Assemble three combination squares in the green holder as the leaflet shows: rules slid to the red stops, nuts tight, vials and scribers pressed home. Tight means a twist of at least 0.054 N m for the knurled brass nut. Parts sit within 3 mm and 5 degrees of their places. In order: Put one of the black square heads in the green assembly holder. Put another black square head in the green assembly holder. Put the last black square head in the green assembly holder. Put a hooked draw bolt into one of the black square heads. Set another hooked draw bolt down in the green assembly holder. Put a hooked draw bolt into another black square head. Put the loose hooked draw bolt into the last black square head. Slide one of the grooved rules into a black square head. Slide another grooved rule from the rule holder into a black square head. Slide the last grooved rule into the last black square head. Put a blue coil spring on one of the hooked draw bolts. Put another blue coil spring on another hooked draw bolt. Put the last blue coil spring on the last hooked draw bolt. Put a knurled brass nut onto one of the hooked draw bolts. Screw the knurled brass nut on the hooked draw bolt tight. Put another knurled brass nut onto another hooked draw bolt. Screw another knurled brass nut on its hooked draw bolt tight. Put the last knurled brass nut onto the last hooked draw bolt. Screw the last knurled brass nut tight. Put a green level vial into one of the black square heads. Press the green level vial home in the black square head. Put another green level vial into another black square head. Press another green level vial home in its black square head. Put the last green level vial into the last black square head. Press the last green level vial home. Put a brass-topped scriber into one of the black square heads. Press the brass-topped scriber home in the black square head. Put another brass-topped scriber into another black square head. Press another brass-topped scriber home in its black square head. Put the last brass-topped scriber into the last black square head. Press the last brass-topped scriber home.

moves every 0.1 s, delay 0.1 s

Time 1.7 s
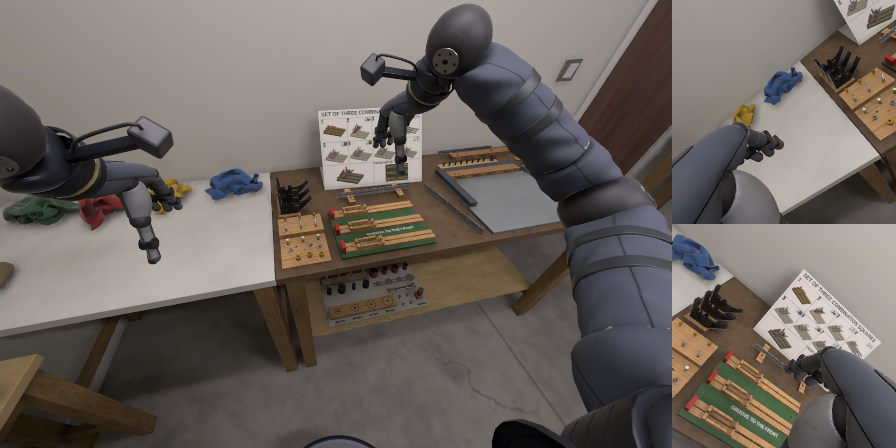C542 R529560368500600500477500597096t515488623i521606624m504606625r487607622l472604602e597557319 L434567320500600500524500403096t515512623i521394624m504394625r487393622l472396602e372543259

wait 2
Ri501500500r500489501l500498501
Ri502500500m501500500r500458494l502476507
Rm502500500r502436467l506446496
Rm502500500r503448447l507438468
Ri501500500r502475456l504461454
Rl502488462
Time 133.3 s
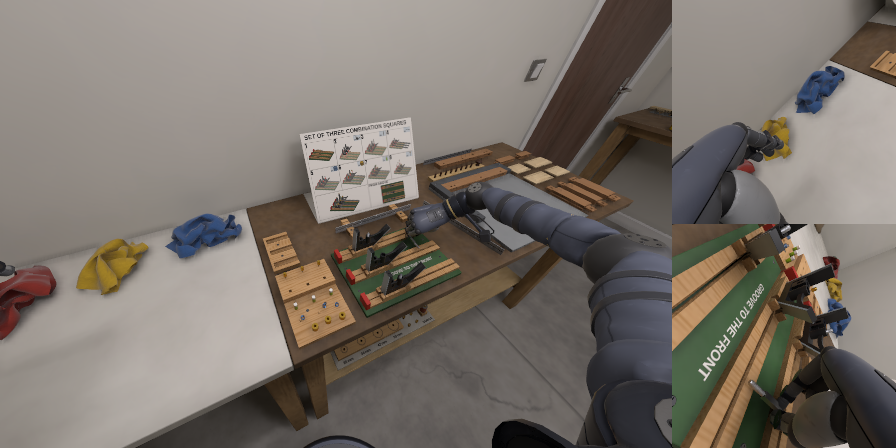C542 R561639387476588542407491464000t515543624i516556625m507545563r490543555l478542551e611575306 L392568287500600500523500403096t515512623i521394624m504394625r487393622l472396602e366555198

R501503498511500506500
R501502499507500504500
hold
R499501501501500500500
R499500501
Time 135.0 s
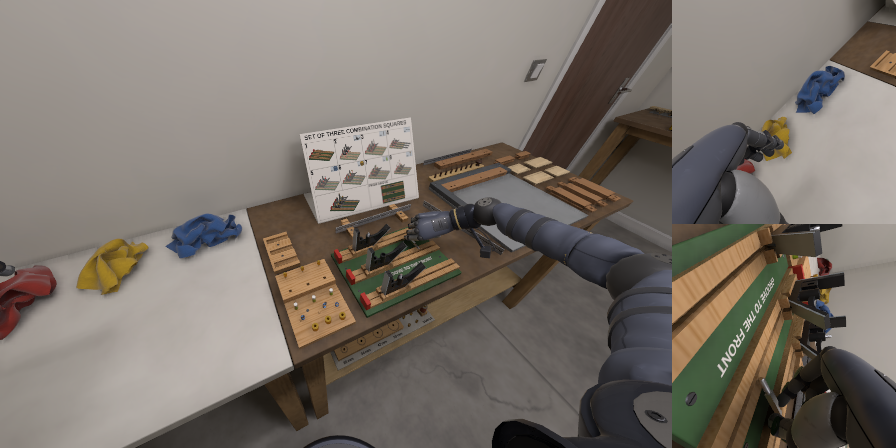C542 R561639387469577556408490463002t515536624i515562625m507544565r490542557l478541552e615578300 L392568287500600500524500403096t515512623i521394624m504394625r487393622l472396602e366555198

Rt500492501m499500506r500500507l501498505
Rm499500505
R501501499502500501500m500501504
R501501496504500501500m500500502l500500502
R502501493508499501500t500498500m500500502r500500501e509505486
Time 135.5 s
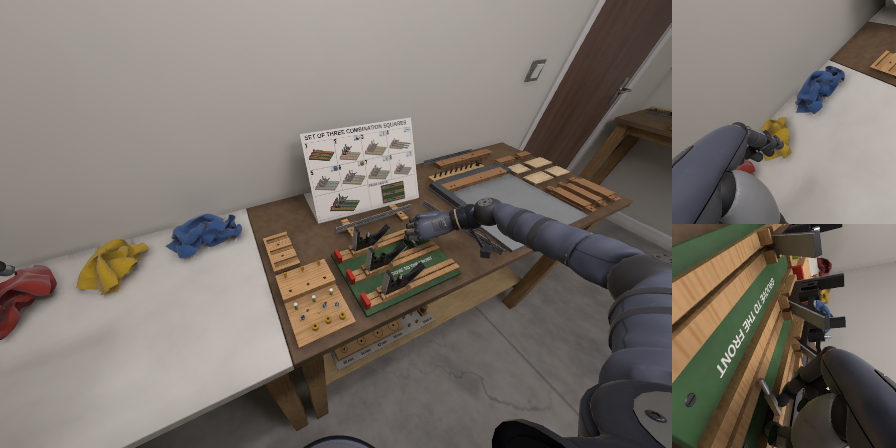C542 R561639386469576557408490463009t515529624i515562626m506543572r490540565l479539558e616578299 L392568287500600500523500403096t515512623i521394624m504394625r487393622l472396602e366555198

R502501490511499502500t500503500e511508482
R502503487512500502500t500505500e512508479
R502503488513500502500e511507479
R502502490511499501500e509505482
R502502493508500501500e506505487
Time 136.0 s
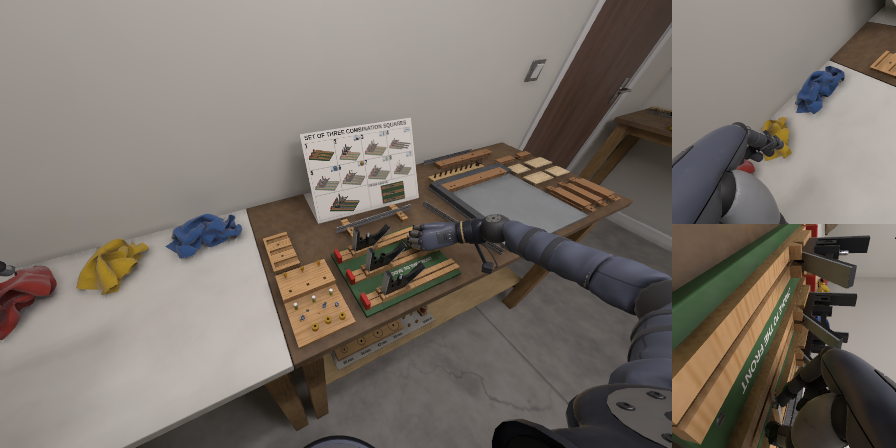C542 R562640382467563570408495461007t515531625i515562625m506543574r490540566l478539560e622581290 L392568287500600500523500403096t515512623i521394624m504394625r487393622l472396602e366555198

R501501496
R500500499501500500500
hold
hold
Rt500505500i500496500
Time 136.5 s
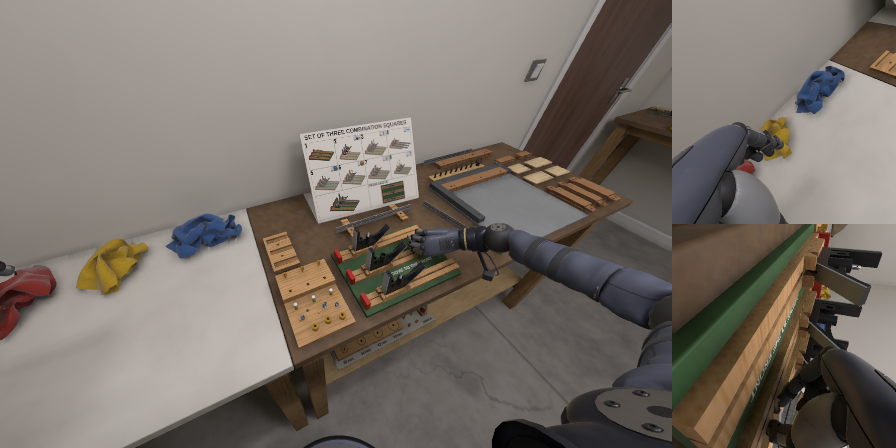C542 R562640380466557575408498460006t515532625i515562625m506543574r490540566l478539560e623582286 L392568287500600500524500403096t515512623i521394624m504394625r487393622l472396602e366555198

Ri501495500
Rt500506500i501495500
Rt500506500i501494500
Rt500505500i500495500
Rt500503499i500497499
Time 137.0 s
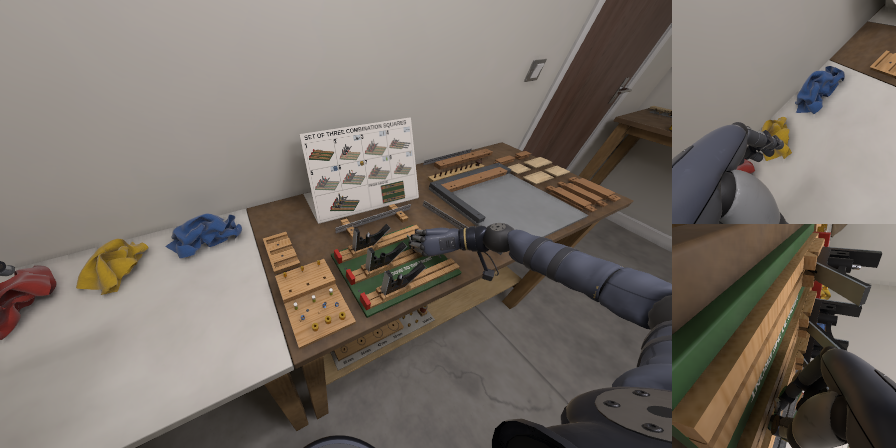C542 R562640380466557575408498460000t515538625i516557626m506543574r490540566l478539560e623582286 L392568287500600500523500403096t515512623i521394624m504394625r487393622l472396602e366555198

Rt501507497i501493497m500500498r500500498l501500499
Rt501511495i502490495m500500497r500500497l501500497
Ri502490496m500500497
Rm500500497r500500497l501500497
Rm500500497r500500497l501500497
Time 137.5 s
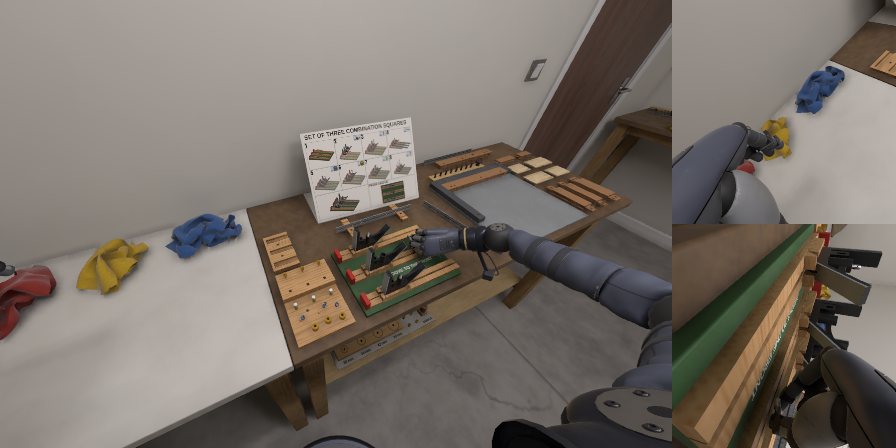C542 R562640380466557575408498460000t515539624i516555625m506544571r490540563l479539557e623582286 L392568287500600500524500403096t515512623i521394624m504394625r487393622l472396602e366555198

R500496499i501490497m500500497
R500491499m500500497r500500497l500500498
R500486500t502510497m500500497l500500498e502500497
R499484500501499501500e502501496
R500490499i502489496m500500497r500501497l500501498e501500498
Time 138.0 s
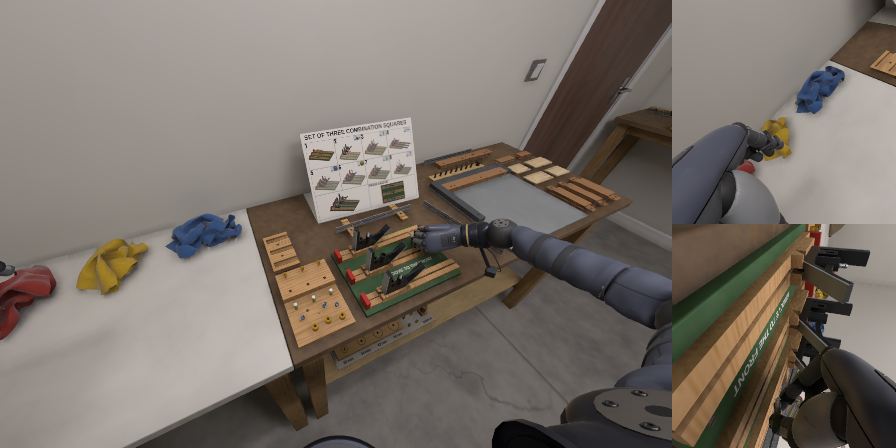C542 R562636380466557575408498460000t515539624i516555626m506544567r490540559l479539553e624581285 L392568287500600500524500403096t515512623i521394624m504394625r487393622l472396602e366555198

R500496500500500500500
hold
Rt501511497m500501498r499501499l500501499
R500498500
R498490498499501499500
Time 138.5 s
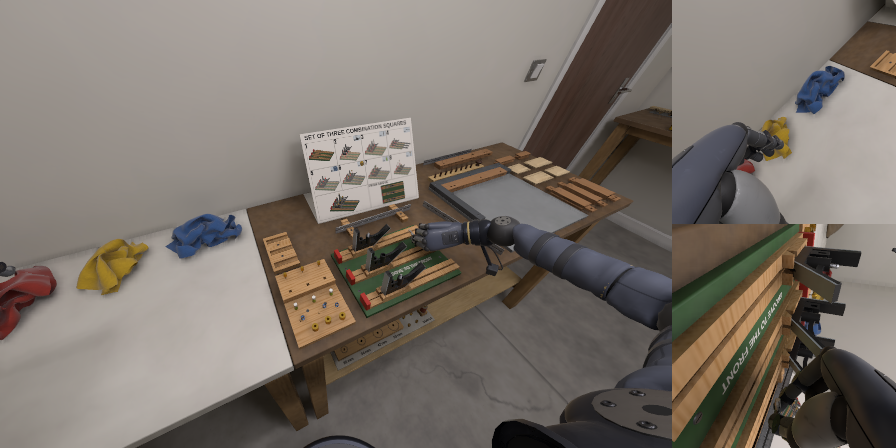C542 R562634380465557575409497460000t515538624i516555626m506544564r490541557l479541551e624581285 L392568287500600500523500403096t515512623i521394624m504394625r487393622l472396602e366555198

R495481496497503499500r500502499l500501499e505492496
R494481496493507498500
R493487497489510496500
R494489498488512496500
R493490497487512497500
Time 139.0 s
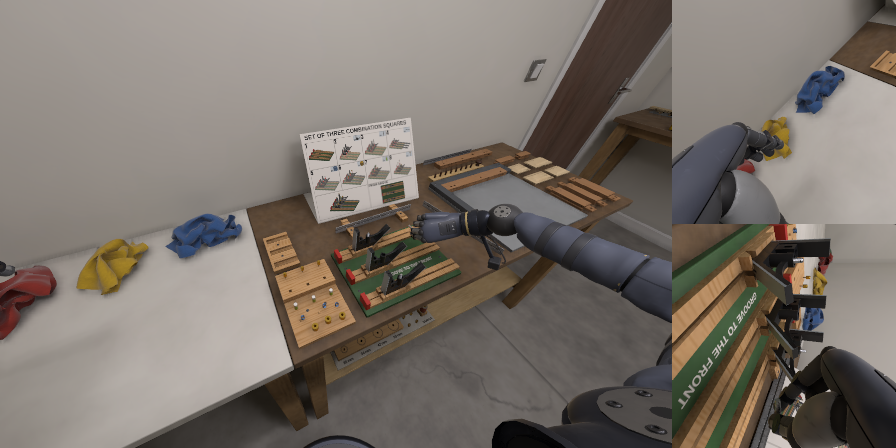C542 R560627378477567571404498471000t515538625i516555626m506545563r490543556l478542550e626576284 L392568287500600500524500403096t515512623i521394624m504394625r487393622l472396602e366555198

R494490497487512498500
R494490497487512498500
R493491497487513499500
R493491497486513500500
R493491497486513500500
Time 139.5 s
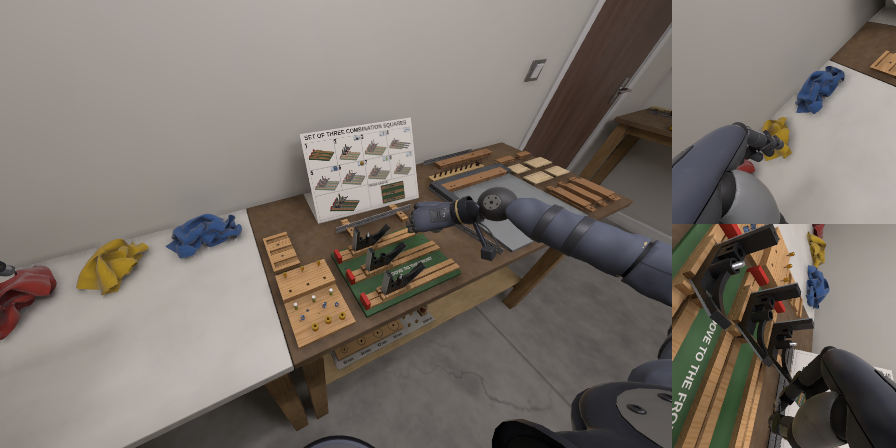C542 R557622376494583556400497495000t515538625i516555626m506545563r490543556l478542550e626571287 L392568287500600500524500403096t515512623i521394624m504394625r487393622l472396602e366555198

R494491498487512500500
R493491497487512501500
R493492497487512502500
R494493497487512503500
R494493497487513503500
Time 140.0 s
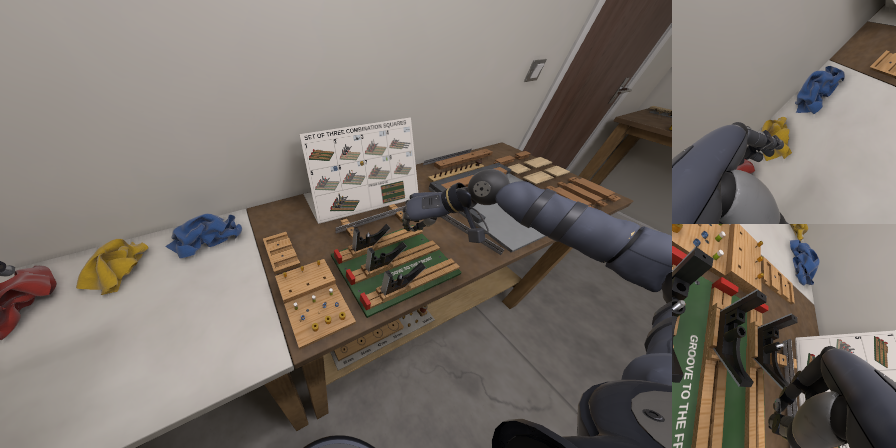C542 R554618374503594534402497518000t515538625i516555626m506545563r490543556l478542550e623571292 L392568287500600500523500403096t515512623i521394624m504394625r487393622l472396602e366555198

R494492497487513503500
R494493497488512504500
R494493497488512505500
R494493497488512506500
R494494497488512506500
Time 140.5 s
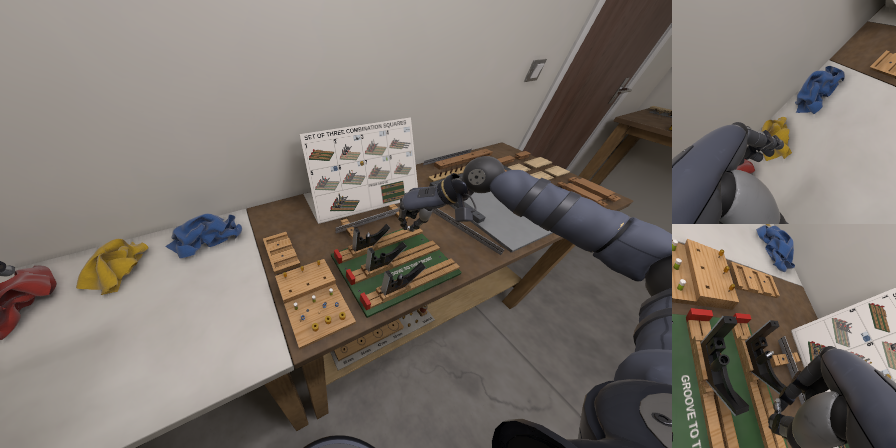C542 R550614371500599510409496542000t515538625i516555626m506545563r490543556l478542550e621571295 L392568287500600500524500403096t515512623i521394624m504394625r487393622l472396602e366555198

R494494496489512506500
R494494496489512507500
R494494496489512507500
R494495496490512508500
R495495496490512509500e503496497
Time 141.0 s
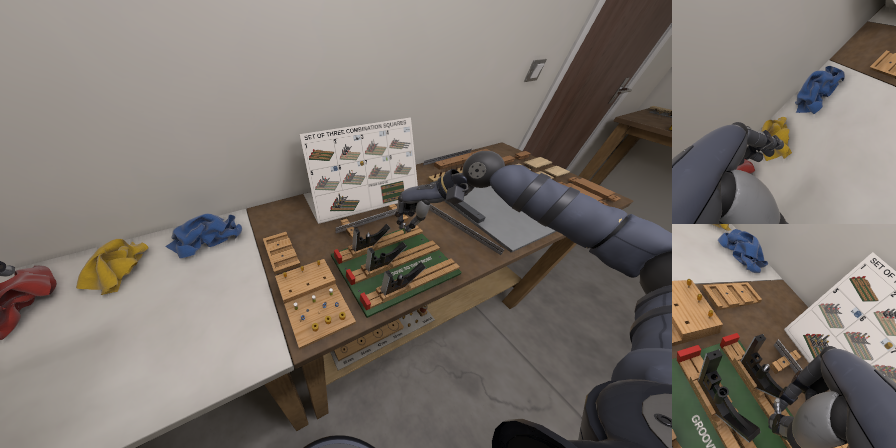C542 R546611368488599490422496562000t515538625i516555626m506545563r490543556l478542550e620571297 L392568287500600500524500403096t515512623i521394624m504394625r487393622l472396602e366555198

R495496496490512509500
R495496495491512509500
R494497494492512509500
R494497495492512510500
R494498495492512511500
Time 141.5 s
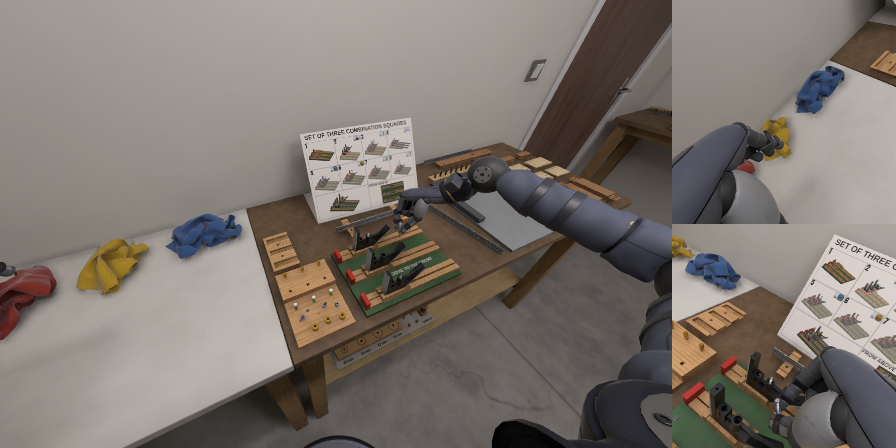C542 R542609365467592479438496579000t515538625i516555626m506545563r490543556l478542550e622570294 L392568287500600500523500403096t515512623i521394624m504394625r487393622l472396602e366555198

R495499494493512511500
R494501493494512511500
R494502493494512511500
R494504494494512512500t503511496
R495508494495511512500
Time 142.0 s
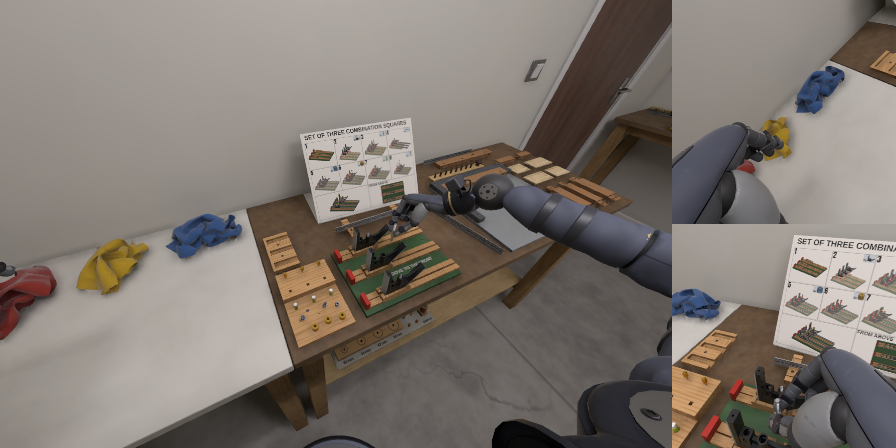C542 R538609362444580478459496591000t515538625i516555626m506545563r490543556l478542550e625569289 L392568287500600500524500403096t515512623i521394624m504394625r487393622l472396602e366555198

R495518494497508508500
R496525496498505504500
R497518498499502502500
R499507499
hold
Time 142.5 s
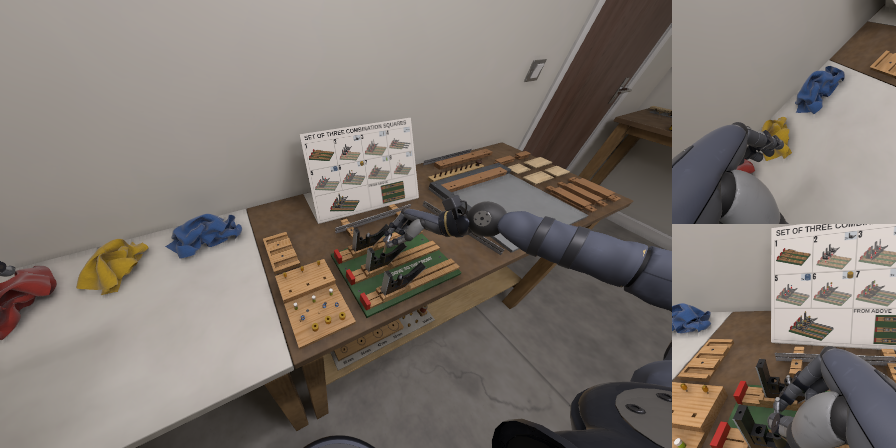C542 R536617360433572481470496595000t516539624i516555626m506545563r490543556l478542550e627571286 L392568287500600500524500403096t515512623i521394624m504394625r487393622l472396602e366555197

R500500499
hold
R500504500
R500508500499499500500t501510497
R500508500
R501506500
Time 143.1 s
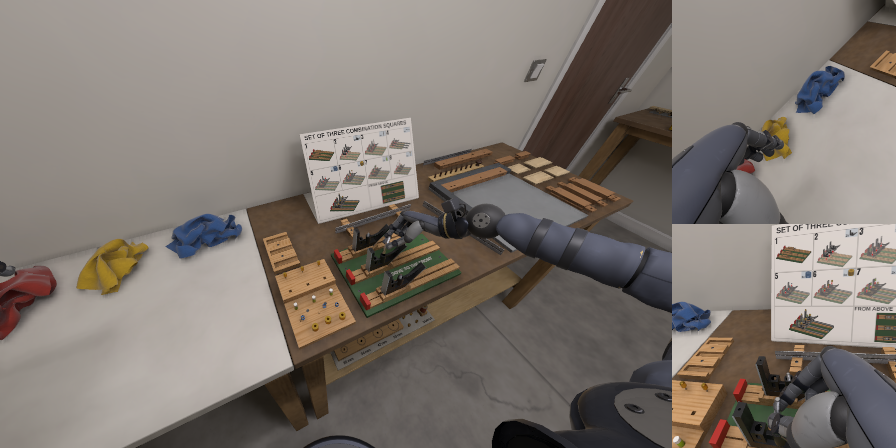C542 R536619360433572480469497595000t516538624i516555626m506545563r490543556l478542550e626571286 L392568287500600500523500403096t515512623i521394624m504394625r487393622l472396602e366555198

hold
R500501500
hold
hold
R500501500499501500500
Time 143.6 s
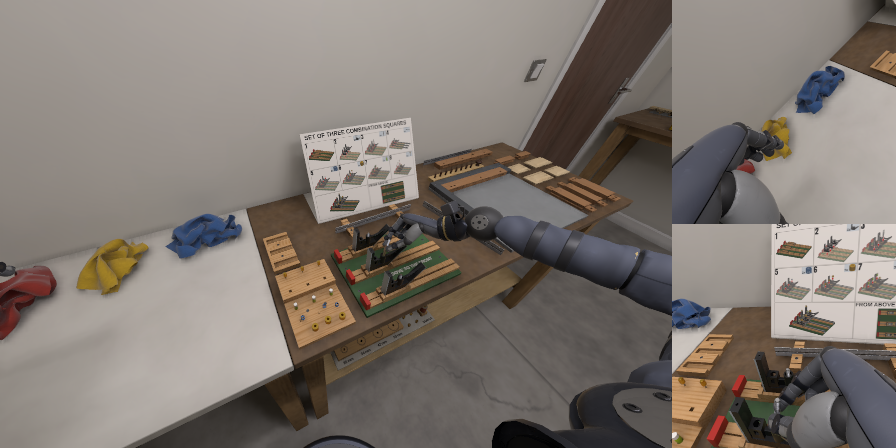C542 R536620360433572480469497595000t515538624i516555625m506545563r490543556l478542550e626572286 L392568287500600500524500403096t515512623i521394624m504394625r487393622l472396602e366555198

R500502500498502500500
R500502500499502500500
R499502500
R500502500
R500502500
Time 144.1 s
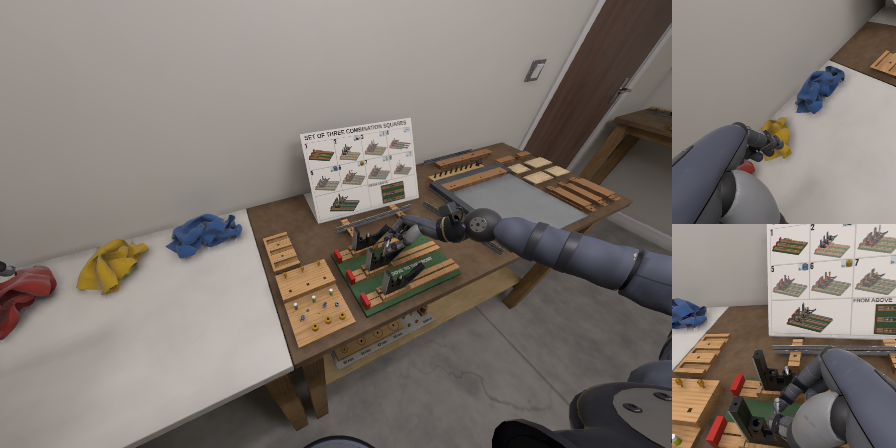C542 R536622360433572480471499596000t515538624i516555625m506545563r490543556l478542550e626572286 L392568287500600500524500403096t515512623i521394624m504394625r487393622l472396602e366555198

R499501499501500497500
R497501498502500495500
R497500498503500494500
R497500498503500494500
R497500499503500494500
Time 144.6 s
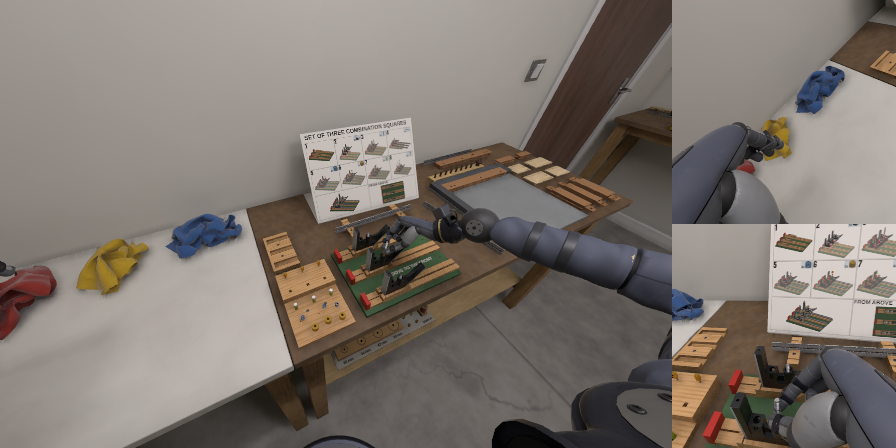C542 R535622359438577483471498596000t515538624i516555625m506545563r490543556l478542550e626572287 L392568287500600500524500403096t515512623i521394624m504394625r487393622l472396602e366555198

R497501499503500494500
R498500499502500496500
hold
hold
hold
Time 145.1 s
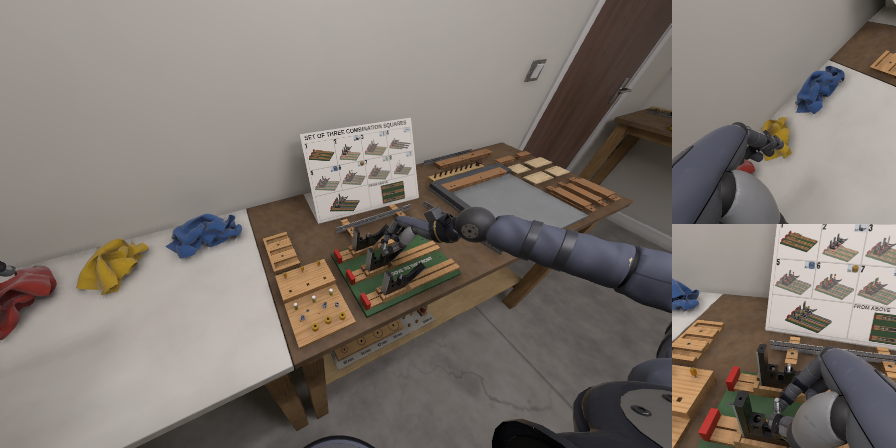C542 R534623359444581486471496595000t515538624i516555625m506545563r490543556l478542550e626571288 L392568287500600500523500403096t515512623i521394624m504394625r487393622l472396602e366555198

R501503500499500501500
R501506500498500501500
R501507499
R501506499499501501500
R500505500
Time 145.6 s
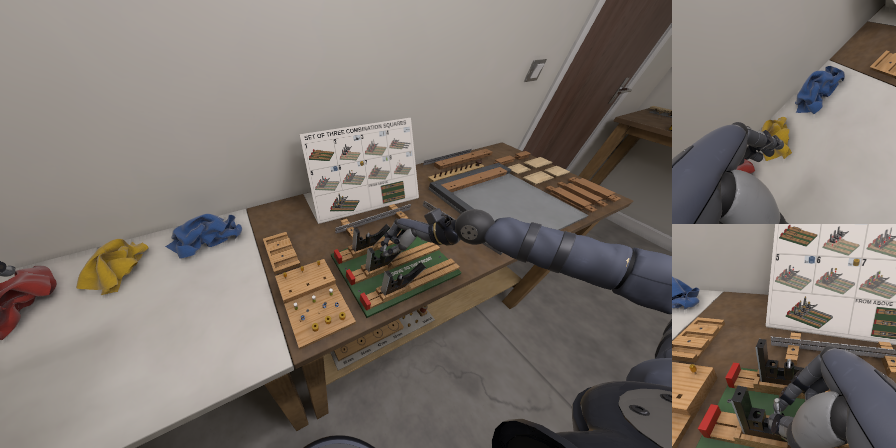C542 R534625359443581484471498596000t515538624i516555626m506545563r490543556l478542550e625572288 L392568287500600500523500403096t515512623i521394624m504394625r487393622l472396602e366555198

R500504500500500500500
hold
R500501500
hold
hold
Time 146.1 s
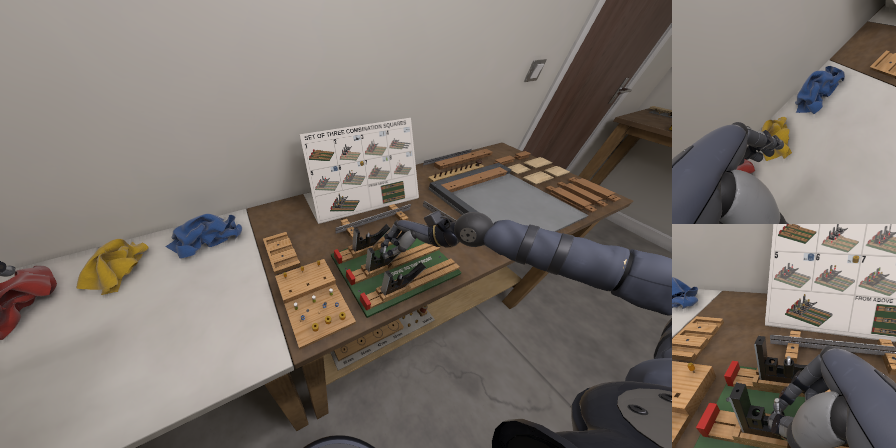C542 R535626359443580484471498596000t515538624i516555626m506545563r490543556l478542550e625572288 L392568287500600500523500403096t515512623i521394624m504394625r487393622l472396602e366555198

Rt501505498i501495498
Rt499500500i500499500
Rt500498500i500502500
Rt500497500i500503500
Rt500497500
Ri499502500
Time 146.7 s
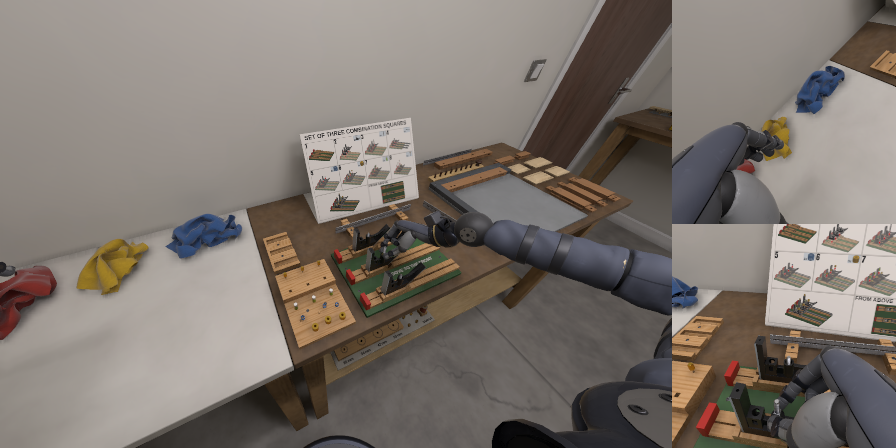C542 R535626359443580484471498596001t515536625i517557626m506545563r490543556l478542550e625573288 L392568287500600500524500403096t515512623i521394624m504394625r487393622l472396602e366555198

hold
hold
Ri500501500
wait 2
Re500495502
Re500487505
Re500486505
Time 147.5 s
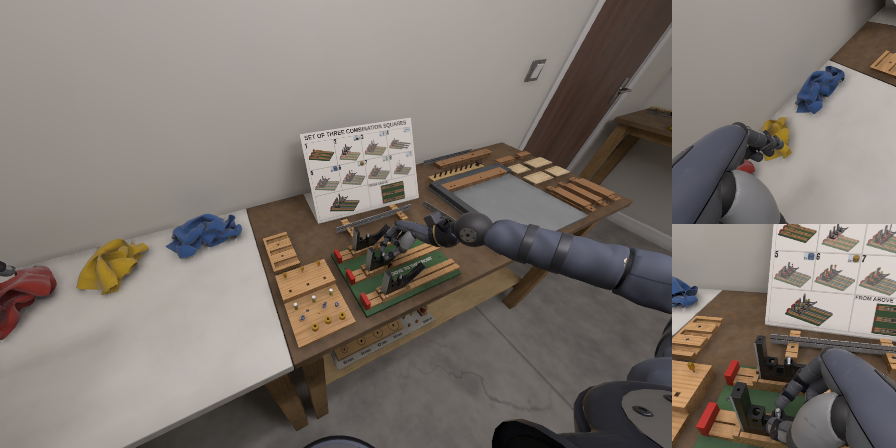C542 R534626359443580484471498596003t515534625i516559625m506545563r490543556l478542550e625572288 L392568287500600500524500403096t515512623i521394624m504394625r487393622l472396602e366555198

Re500487504
Re499487505
Re499487505
Re499489504
Re499488504
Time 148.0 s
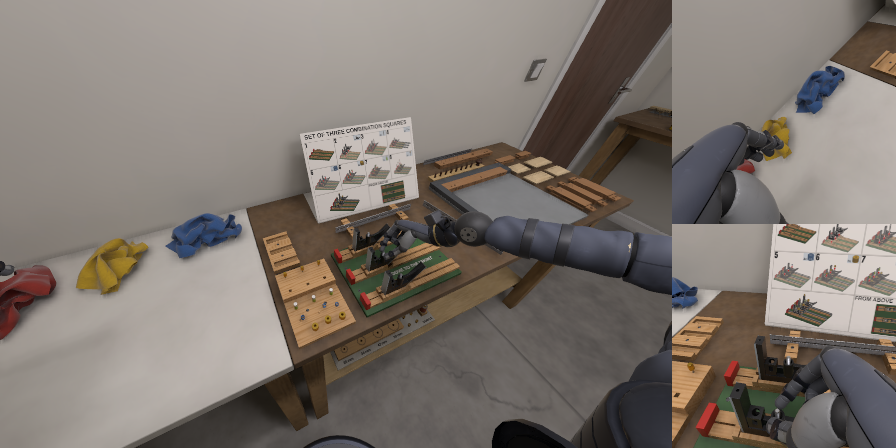C542 R535626359443580484471498596003t515534625i516559626m506545563r490543556l478542550e625564291 L392568287500600500524500403096t515512623i521394624m504394625r487393622l472396602e366555198

Re498488505
Re498488505
Re497487506
Re496486506 Le501498498
hold
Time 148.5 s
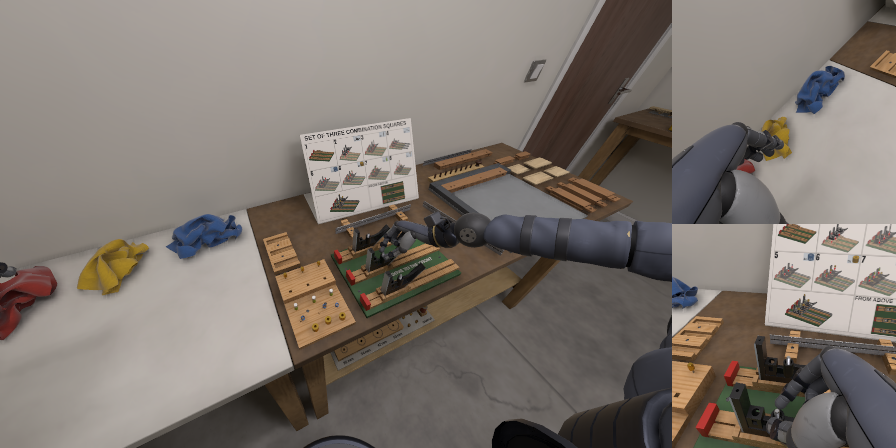C542 R535627359443580484471498596003t515534625i516559626m506545563r490543556l478542550e624558293 L392569287500600500524500403096t515512623i521394624m504394625r487393622l472396602e366555197

hold
hold
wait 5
R500489499
R500478499
R499473500m500500502r500499502l500500502
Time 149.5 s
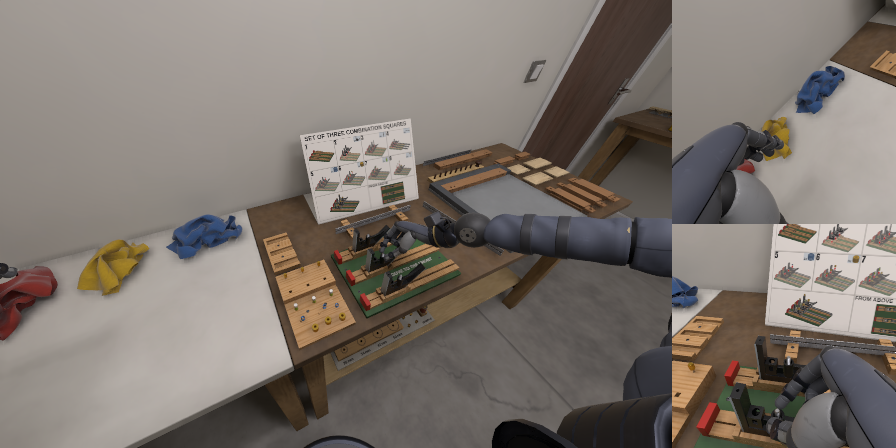C542 R535625359443581484471498596003t515534625i516559626m506545563r490543556l478542550e624556293 L392569287500600500523500403096t515512623i521394624m504394625r487393622l472396602e366555197

R499475500m500500504r500498506l500499503
R500484500m500499504r500499504l501498506
Rm500499507r500497504l500499503
Rm500499506r500498504l501498504
Rm500501504l501498503
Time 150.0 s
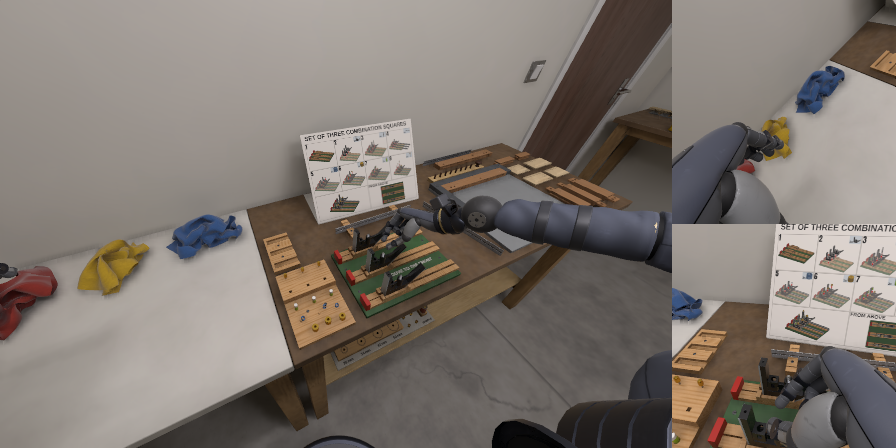C542 R535616359443580484471498596003t515534625i516559626m506544568r490541561l478540555e625554291 L392569287500600500523500403096t515512623i521394624m504394625r487393622l472396602e366555197

Rm500499502r500500501l500500502
Rt500495501i500507502m500499505r500501501
Rt500482503i500521503m499503524
Rt500466501i503533501m498526544l500500501
Rt500462498i506536498m499549547r500500502
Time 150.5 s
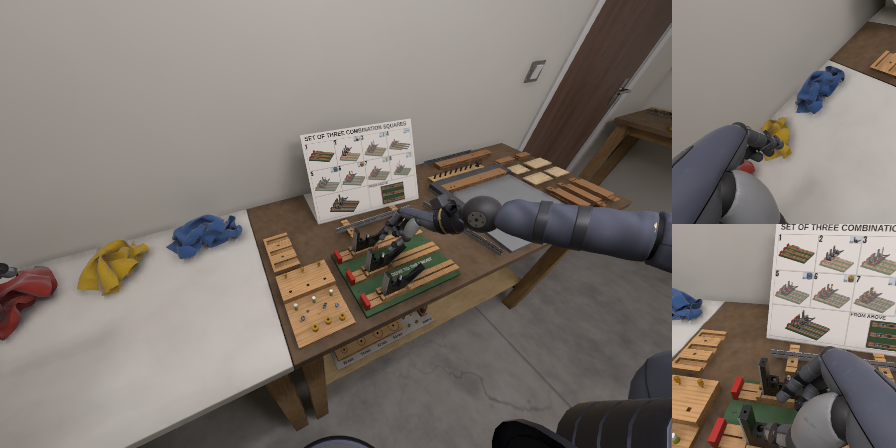C542 R535616359443580484471498596019t515524627i516573628m506543587r490540564l478540558e625554291 L392569287500600500523500403096t515512623i521394624m504394625r487393622l472396602e366555197

Rt500470496i507527496m499558529
Ri505515497m502536509l501500501
Rm502520499
hold
hold
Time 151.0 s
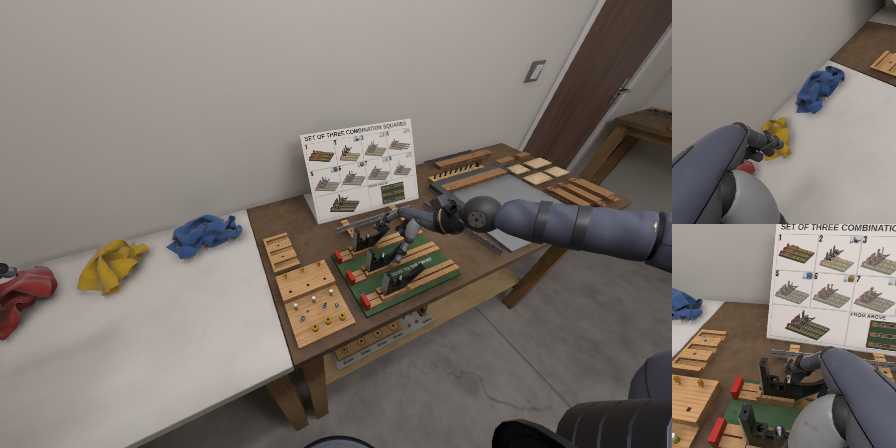C542 R535616359443580484471498596096t515488623i523605625m506603625r490540566l479539559e625554291 L392569287500600500524500403096t515512623i521394624m504394625r487393622l472396602e366555197

Rm500502500
hold
R500500501t500506501i501497500m500496500
R510501506501505498500t500515501i501489500m500487500
R522503513502511495500t500516501i500489500
R529505516502515493500t500513500m500487500
R531506517502516492500t500513500i500491499m500488500
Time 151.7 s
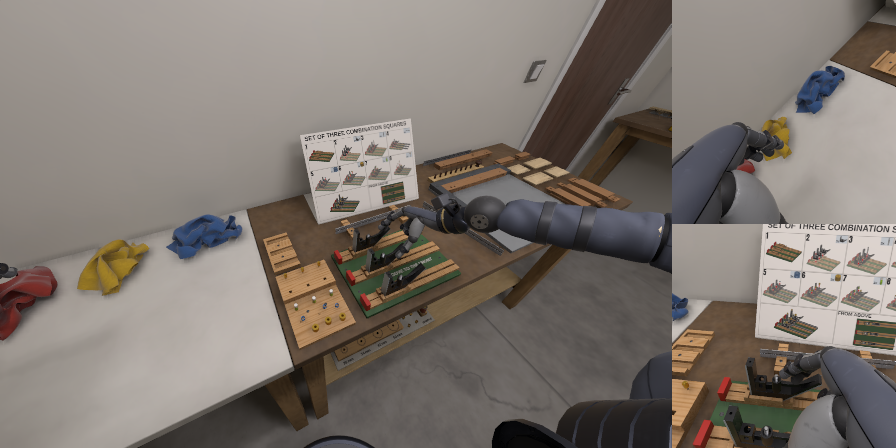C542 R539616362444583490478498598079t515501624i524594626m506596625r490540566l479540559e626554289 L392569287500600500524500403096t515512623i521394624m504394625r487393622l472396602e366555197

R531506518502516492500t500514500i500488500m500488500
R531506519502516492500t500515500i500487500m500488500
R531506519501516492500t500511500i500488500m500488500
R531506519500516492500t500509500i500488500m500488500e497497503
R530506519500516492500t500508500i500488500m500488500
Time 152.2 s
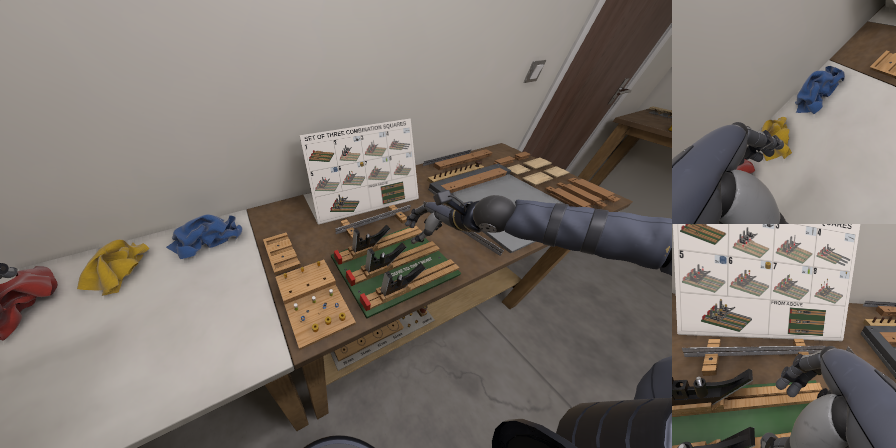C542 R557620372457590507508496600043t515520624i524578625m506578625r490540566l479540559e628555287 L392569287500600500524500403096t515512623i521394624m504394625r487393622l472396602e366555197

R530506519500516491500t500509500i500488500m500488500
R530507518499516491500t500510500i500488500m500488500
R530506519499516492500t500501500i500499500m500499500
R530507519498516492500t501505498i500497499m500498499r500500498l500500499
R530507520497516492500t500503500i500497500m500497500r499500500l500499500
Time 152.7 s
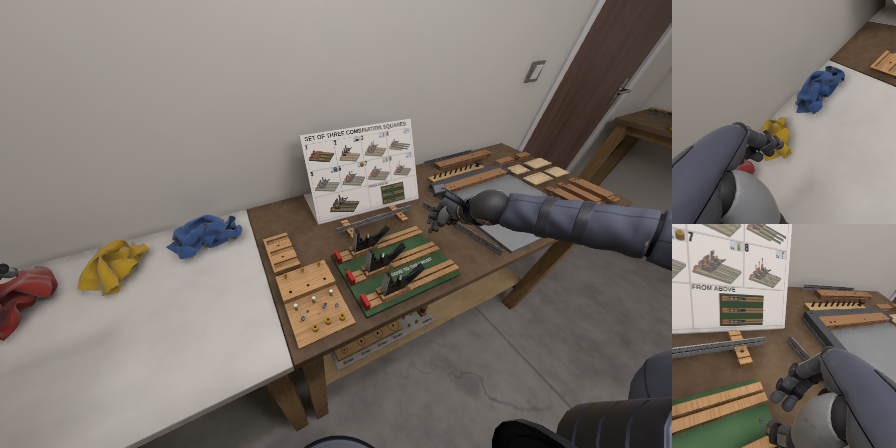C542 R574624383475595517537494593014t515532624i524561626m506561625r490540566l479540559e625555291 L392569287500600500524500403096t515512623i521394624m504394625r487393622l472396602e366555197

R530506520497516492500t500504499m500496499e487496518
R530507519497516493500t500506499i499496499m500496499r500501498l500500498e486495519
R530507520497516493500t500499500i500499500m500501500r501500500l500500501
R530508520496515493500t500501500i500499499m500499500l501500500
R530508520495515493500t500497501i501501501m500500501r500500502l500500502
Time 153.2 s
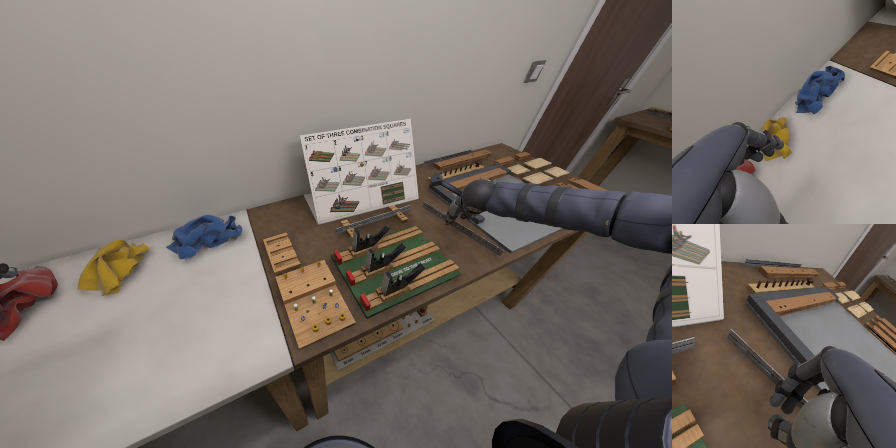C542 R591628394493598516562492578006t515537623i523558625m506558624r490540564l478539558e618554301 L392569287500600500524500403096t515512623i521394624m504394625r487393622l472396602e366555197

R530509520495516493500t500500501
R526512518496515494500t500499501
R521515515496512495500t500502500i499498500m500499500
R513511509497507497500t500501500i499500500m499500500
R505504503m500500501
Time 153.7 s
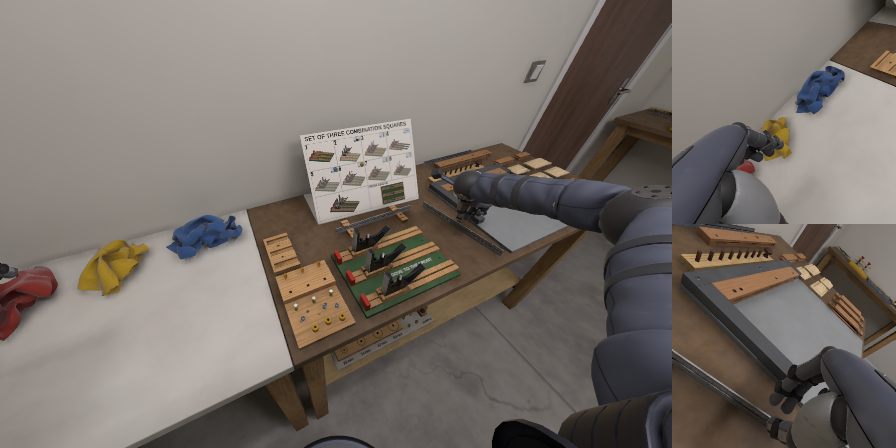C542 R607634403507600507580491560008t515535624i524558626m506558625r490540566l478539560e606557313 L392569287500600500524500403096t515512623i521394624m504394625r487393622l472396602e366555197

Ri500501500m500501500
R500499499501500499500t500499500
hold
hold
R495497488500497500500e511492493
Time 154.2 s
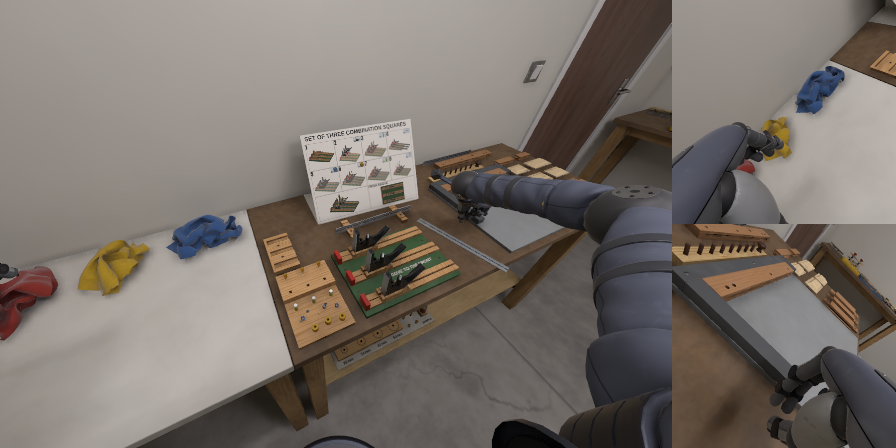C542 R608635404509599506581489558008t515535624i523559626m506559625r490540566l478539560e604558314 L392569287500600500524500403096t515512623i521394624m504394625r487393622l472396602e366555197

R490494474500495500500m500499500e520488483
R488493464500494500500
R487495462500493500500
R489501469499494501500
R492508478499495501500
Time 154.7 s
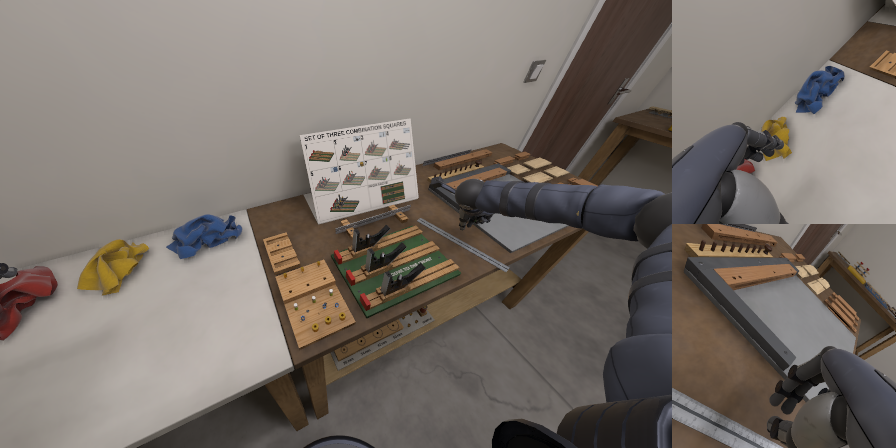C542 R603632391508599507575489565008t515535624i523559626m506558625r490540566l478539560e614554305 L392569287500600500523500403096t515512623i521394624m504394625r487393622l472396602e366555198

R495508489
hold
hold
hold
R501508501500501500500
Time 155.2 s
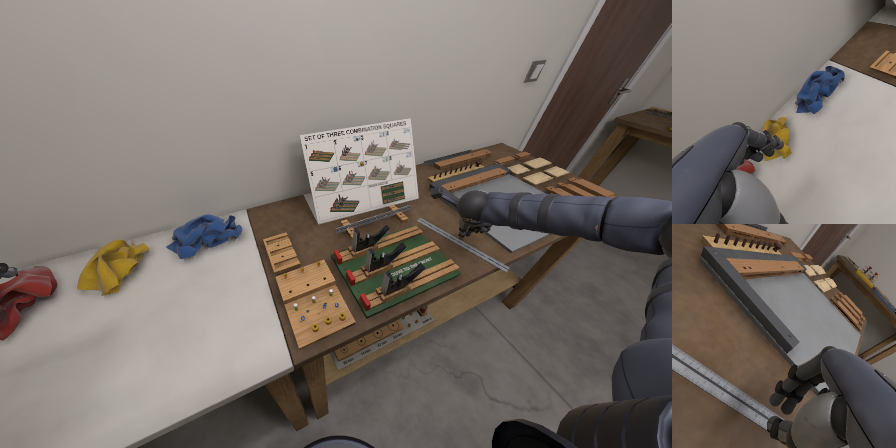C542 R601635385507599507572490568008t515535624i523559626m506558625r490540566l478539560e618555301 L392569287500600500523500403096t515512623i521394624m504394625r487393622l472396602e366555197

R501517501
R500518501
R500514501
R500508500
hold
